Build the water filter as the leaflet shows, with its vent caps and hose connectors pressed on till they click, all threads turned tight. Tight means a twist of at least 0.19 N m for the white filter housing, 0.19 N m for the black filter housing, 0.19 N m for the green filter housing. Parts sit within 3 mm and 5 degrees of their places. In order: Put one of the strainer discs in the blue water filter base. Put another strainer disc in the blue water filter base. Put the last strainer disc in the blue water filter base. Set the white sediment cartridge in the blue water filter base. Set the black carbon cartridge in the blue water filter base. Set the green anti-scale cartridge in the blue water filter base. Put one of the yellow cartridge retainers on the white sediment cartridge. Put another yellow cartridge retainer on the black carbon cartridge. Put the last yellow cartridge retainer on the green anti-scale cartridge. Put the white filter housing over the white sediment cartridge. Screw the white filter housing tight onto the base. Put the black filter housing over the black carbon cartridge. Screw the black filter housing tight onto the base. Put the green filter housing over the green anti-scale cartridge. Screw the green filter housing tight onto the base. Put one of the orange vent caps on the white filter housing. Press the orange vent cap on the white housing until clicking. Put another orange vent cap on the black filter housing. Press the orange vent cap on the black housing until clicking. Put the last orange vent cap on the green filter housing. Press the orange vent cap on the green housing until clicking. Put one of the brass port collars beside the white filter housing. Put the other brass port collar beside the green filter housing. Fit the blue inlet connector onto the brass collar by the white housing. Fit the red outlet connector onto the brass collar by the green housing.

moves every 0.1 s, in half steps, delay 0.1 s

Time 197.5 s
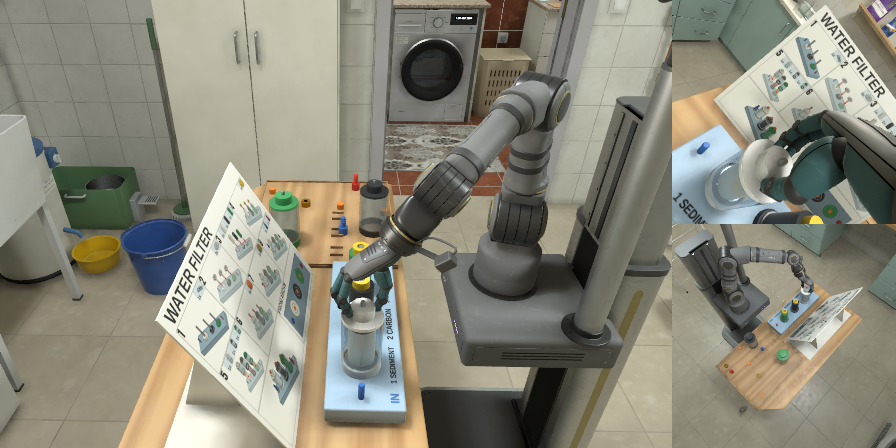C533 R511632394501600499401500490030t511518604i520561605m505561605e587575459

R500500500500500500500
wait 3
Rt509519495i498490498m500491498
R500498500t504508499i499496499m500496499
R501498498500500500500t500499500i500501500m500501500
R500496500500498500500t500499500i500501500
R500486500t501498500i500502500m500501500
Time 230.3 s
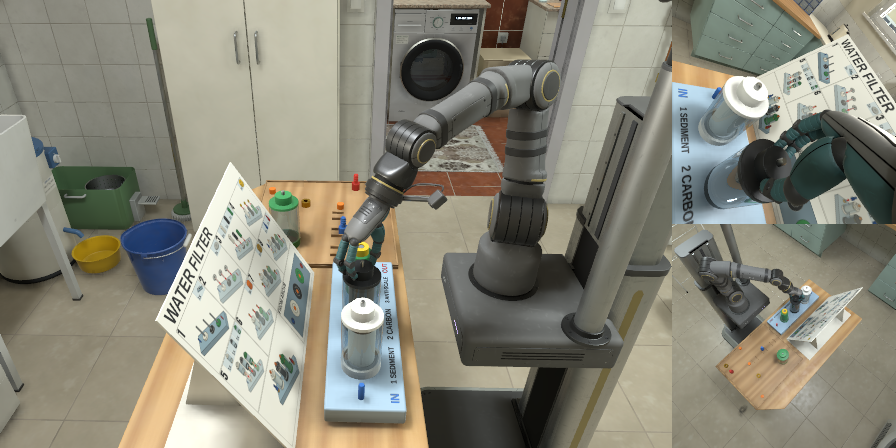C533 R511631418501600501414501448032t511517604i520562605m505561605e591575483

R498502499499646502500t505527491i498485497m500487496
R498500499501646503500
R496500498501646503500t506525492i498487497m499488497
R496500498503646503500t506523493i498488497m499490497
R496500498503646503500t505519495i499490498m500492498
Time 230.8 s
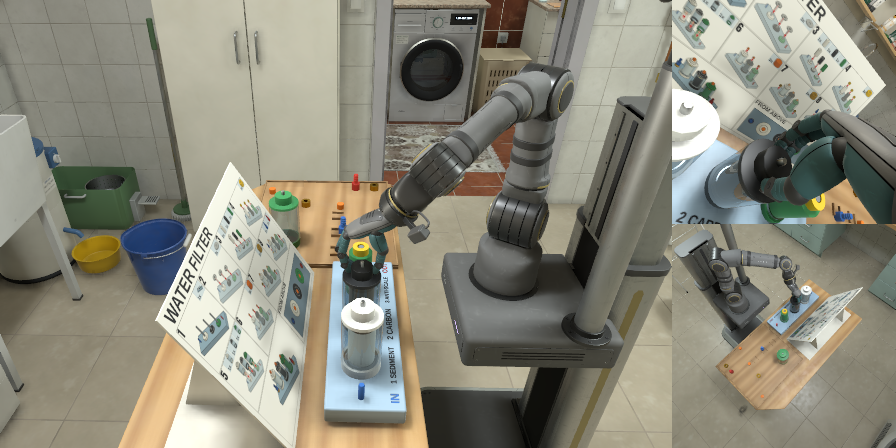C533 R512631417501600499408502539030t511518604i520561605m505560605e591574468

R498500499502646501500t505515497i499493499m500495499
R498500499502642501500t505512498i499495499m500496499e432538390
R498500499502626501500t505510498i499496499m500497499
R498500499502602501500t505508499m500498500
R498500499502566501500t505510499
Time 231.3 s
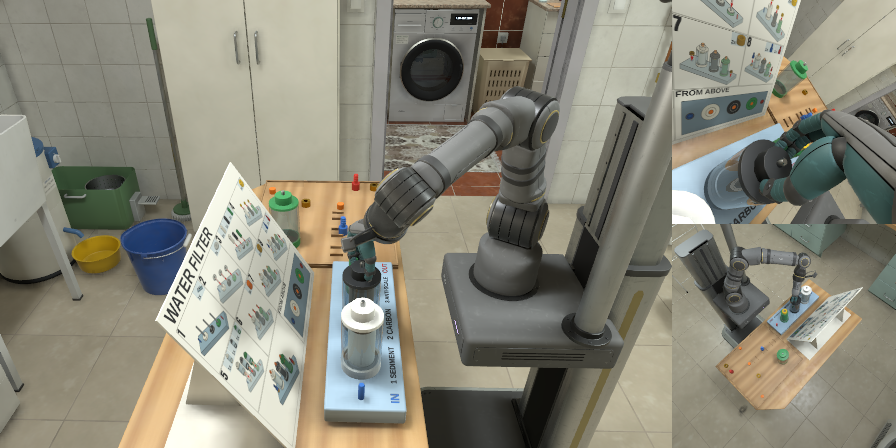C533 R512631417500600499474501597031t511517604i519561605m505561605e578578449

R498500499502536501500t505515497i499492499m500494499
Rt505523494i499488498m500490497
R497500501
Rt505521494
Rt505518495i499490498m500492497
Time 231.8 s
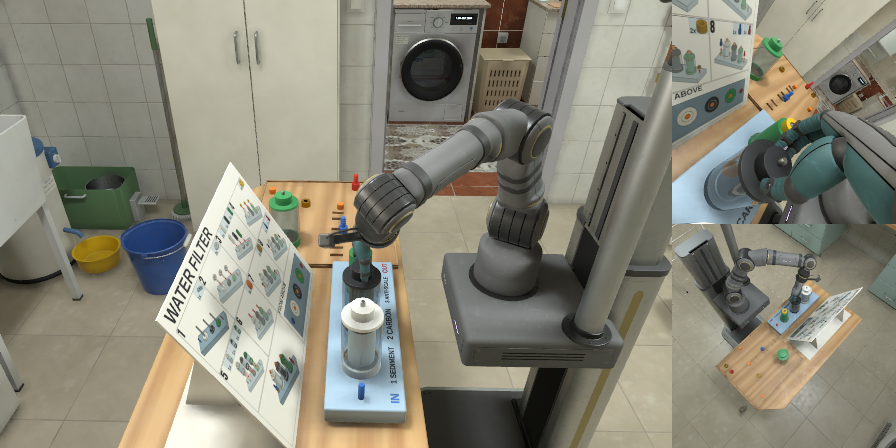C533 R512631417500600500496500600030t512518604i520561605m505561605e574582443

Rt505516496i499491498m500493498
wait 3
Rt504514497i499492498m500494498
R497500501500494500500t502506499i500497499m500498499
R497500501500476500500t500499500i500501500m500501500
R497500501498450499500t500499500m500501500
R497498501498418499500t500498500i500502500m500502500
R497498501498390499500t500498500i500502500m500502500
R499496502500370500500t500498500i500502500m500502500
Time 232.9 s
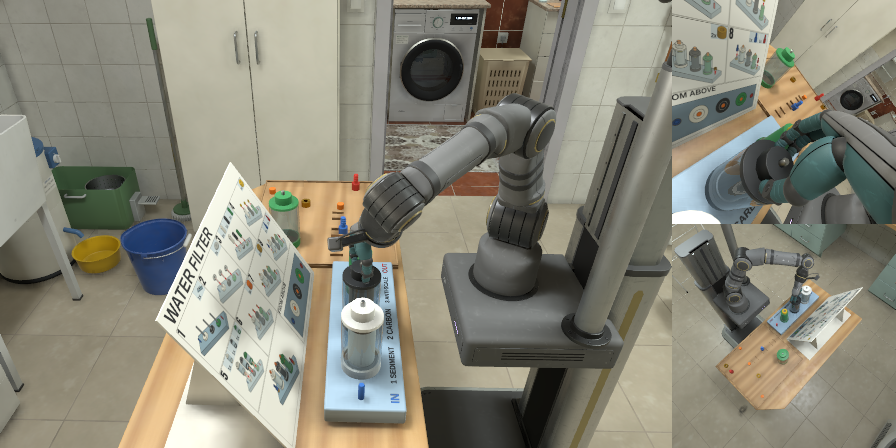C533 R511632417500600500477500597035t512516604i520563605m504563605e577580446

R501496503500360500500t500498500m500502500
R502498501502358501500t500499500m500501500
R501498503500356500500
R500498500500356500500t501500500m501500500
R499498502499356502500
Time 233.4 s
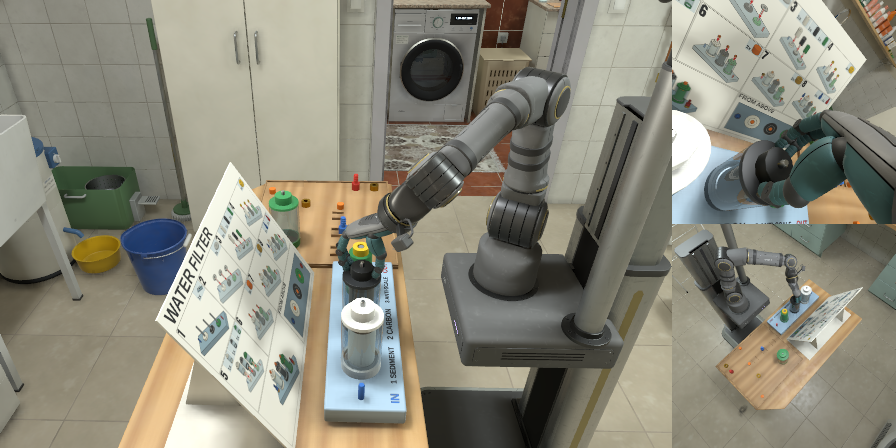C533 R511632417501600500410501544039t511513604i520565605m504565605e589574465

R499498502499356502500m501501500e522508587
R499498502497356501500
R497498501497356501500
R497498503497356501500e447514559
R495496502498356504500
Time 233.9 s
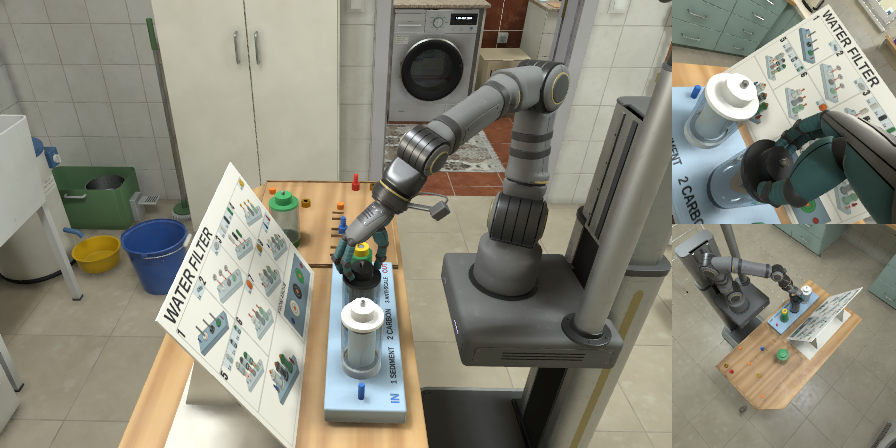C533 R512632417502600501411502454039t512513604i520565605m505566605e593575481

R497498503498354504500e402524541
R497498503498354504500e379536535
R497500501497354501500
R497504501498354499500
R497506501500354500500
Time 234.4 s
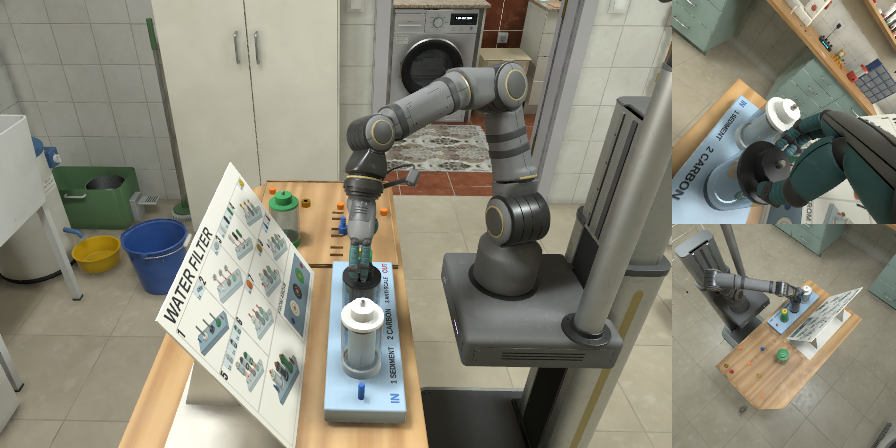C533 R512630417500600500485500401039t512513604i520565605m505566605e576580490

R498508499502356501500
R498506499502360501500
R500506500503376499500
R500504500501398498500
R500502500501434498500
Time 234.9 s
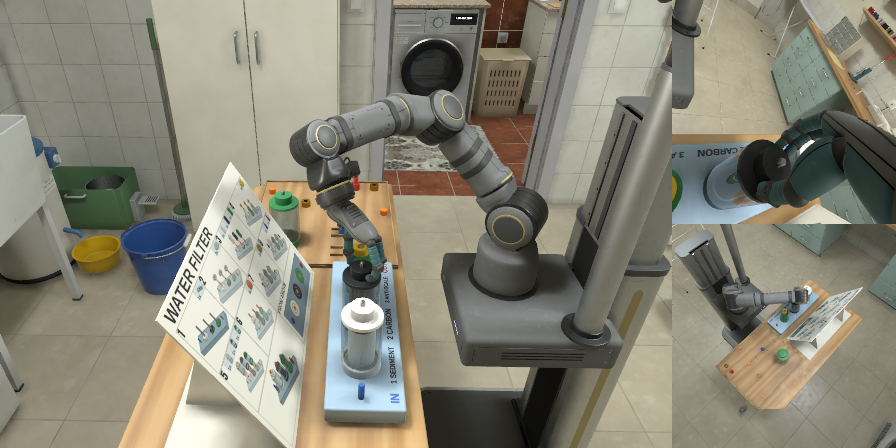C533 R511631417499600500570500429039t512513604i520565605m505566605e548594486

R502500501501464498500
hold
R501498503
hold
hold
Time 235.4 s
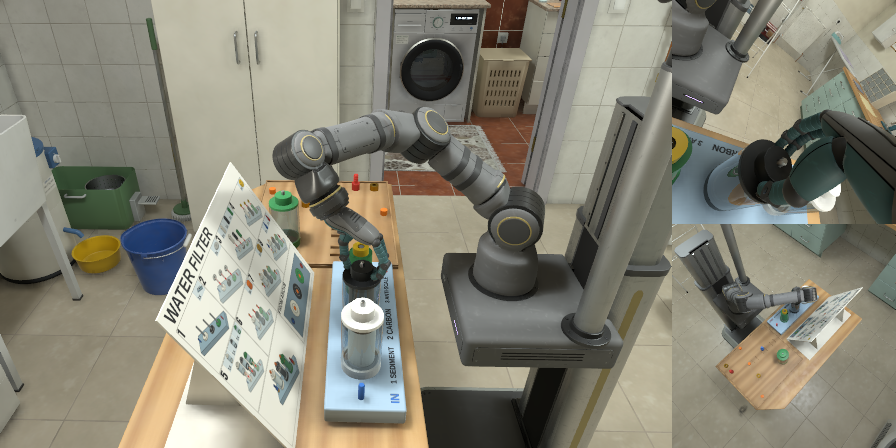C533 R511632417500600500588500452039t512513604i520565605m505566605e542599479

Rt500503500i500498500m500498500
R500498500499506502500t500505500i500496500m500496500
R500500500499520502500i500496500m500496500
R500500500499540502500t500504500i500498500m500496500
R499500502500570500500t500499500i500501500m500496500
R499498502500596500500t501504500i500498500m500498500e575446558
R501498503500622500500t503513498i499493499m500496499
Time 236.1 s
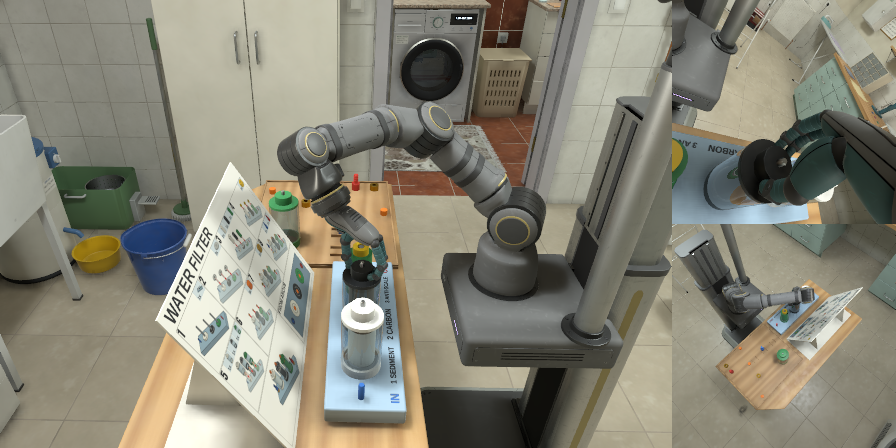C533 R511632417500600500579500439034t511516604i520563605m506562605e545597483

R501498503500640500500t503522495i499490498m499492497
R501498503498652499500t503522494i499490498m499491497
R500500500498656499500t504523494i499488498m499489497
R500502500498642499500
R500504500498624499500i498488497m500489496
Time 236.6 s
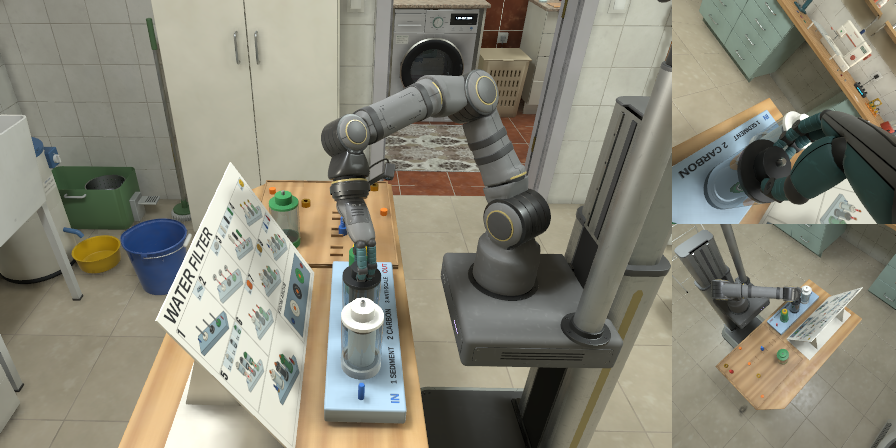C533 R511631417500600501504501400030t511518604i520562605m505561605e570582491

R500504500498608499500t505522493
R500504500500600500500
R498502499500596500500
R500502500500596500500
R498502499500596500500
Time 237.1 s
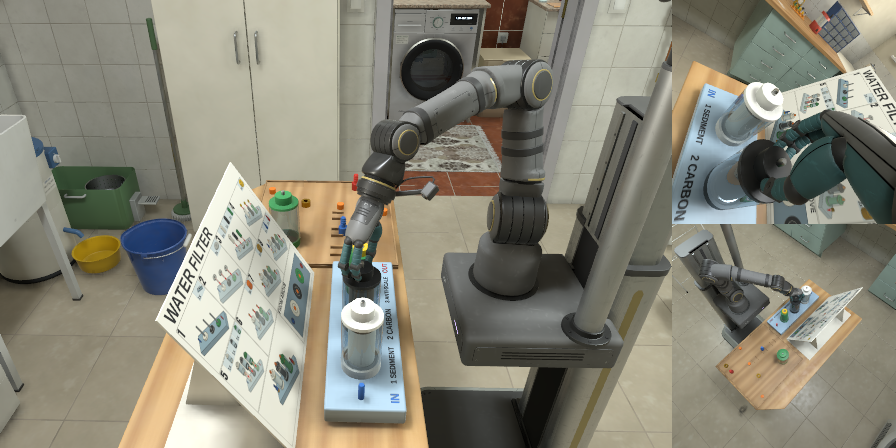C533 R511631417500600501435500424030t511518604i520561605m505560605e590576484

R498502499500596500500
R498502499500596500500
R498502499499596502500
R498502499499596502500
R498500499499596502500
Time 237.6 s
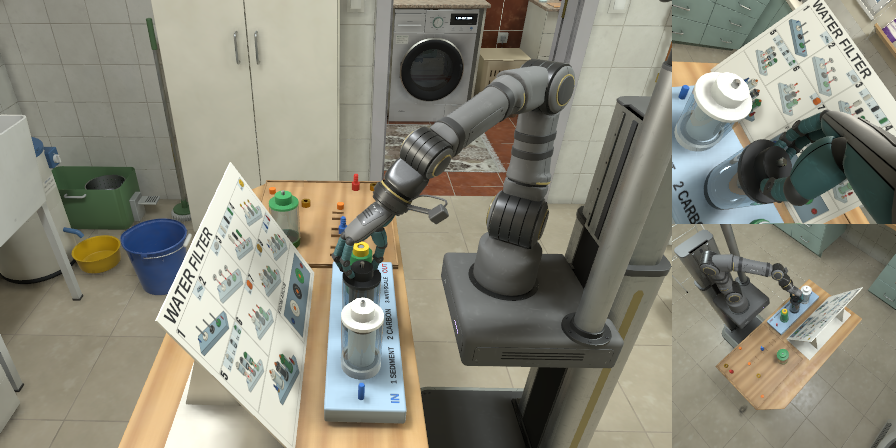C533 R511632417501600500402501482030t511518604i520561605m505560605e595574475

R498500499500596500500
R498500499500596500500
R498502499502596501500
R498500499502596501500t507523494m500490497
R499500502502596501500
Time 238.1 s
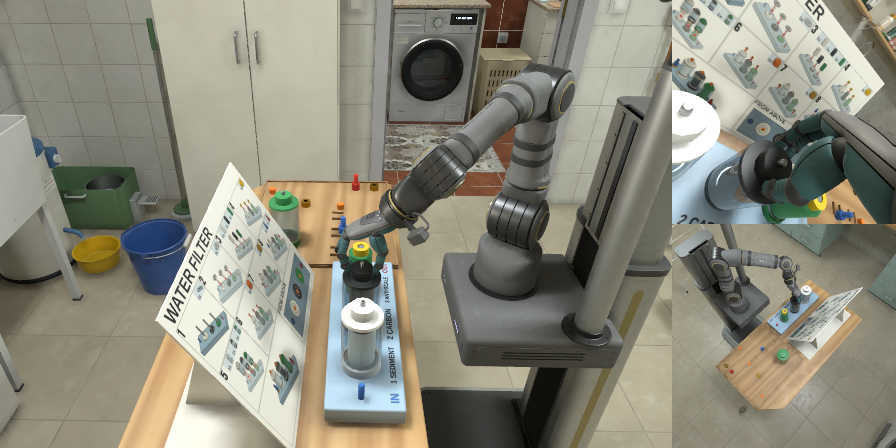C533 R511632417500600499407501537030t508518604i520560605m505560605e590574466

R499500502500594500500t511523494
R499500502500580500500
R499500502500478500500t515523494i498490498
hold
Rt518523494
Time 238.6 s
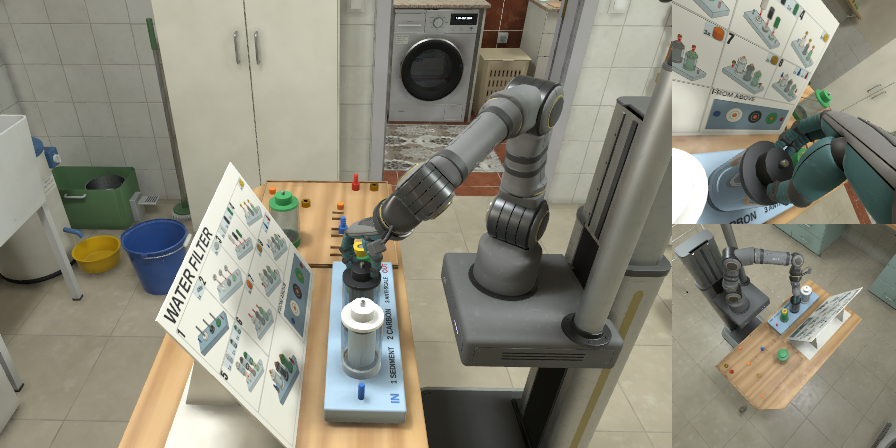C533 R511632417500600499437500577029t504519603i521559605m506561605e583575456

hold
R496500498
R496500498500500500500
R496500498500506500500
R496500498500510500500
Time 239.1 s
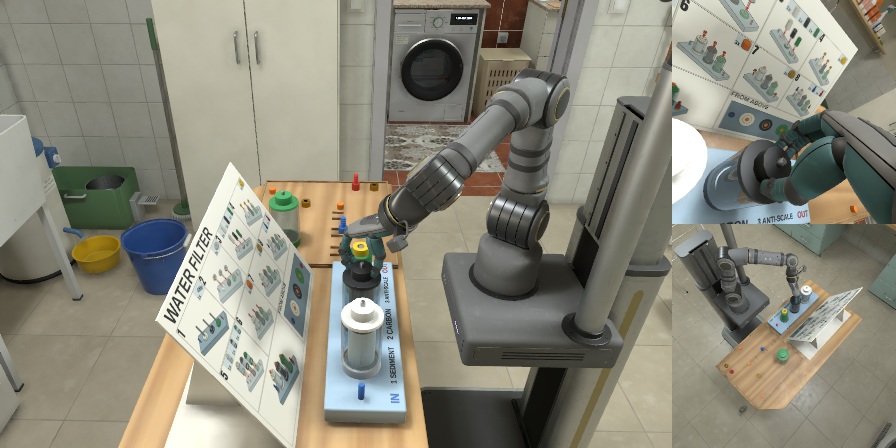C533 R511632417500600500420500560030t511518604i520560605m505560605e587574461

R496500498501514498500
R496500498501514498500
R496500498500512500500
R496500498500510500500
Rt513524493i497489497
